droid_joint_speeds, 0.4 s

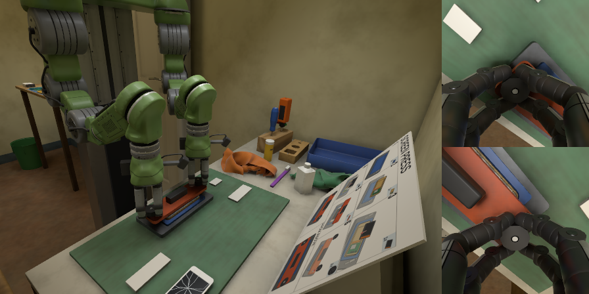R joints 2 -18 68 67 107 163 142, 470 -210 62, 0 1 -100, 80 -60 -1, 0, tips 19 -8 146, 18 7 146, -18 10 146, -18 -8 146. L joints -32 -6 68 51 60 -148 -130, 457 -41 62, 0 0 -100, 73 -68 0, 3, tips 20 7 145, 18 -12 147, -18 -5 144, -18 10 146. Torso joints 657. Base. Camera 875 -461 430, -57 71 -40, 77 64 4

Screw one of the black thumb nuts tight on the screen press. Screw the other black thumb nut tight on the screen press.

[-0.01, -0.01, 0.03, -0.03, 0.01, -0.03, -0.10, 0.96, 0.000, -0.018, 0.002, 0.000, 0.019, 0.004, 0.000, 0.019, 0.005, 0.000, -0.021, 0.004, 0.00, -0.02, 0.05, -0.06, -0.04, 0.04, 0.23, 0.96, 0.000, 0.000, 0.000, 0.000, 0.000, 0.000, 0.000, 0.000, 0.000, 0.000, 0.000, 0.000, 0.000, 0.000, 0.000, 0.000]
